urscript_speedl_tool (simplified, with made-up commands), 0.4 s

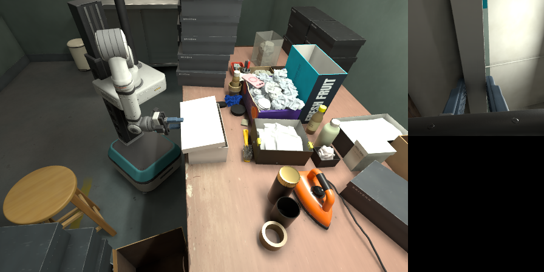R -91 644 686, 98 -17 -11, -18 -98 -3, 27. Camera 742, 1 73 69, 100 -2 0

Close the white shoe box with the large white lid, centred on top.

speedl(in_tool([-0.002, -0.024, -0.004, 0.00, 0.00, -0.03]), a=5)
rq_move(162)
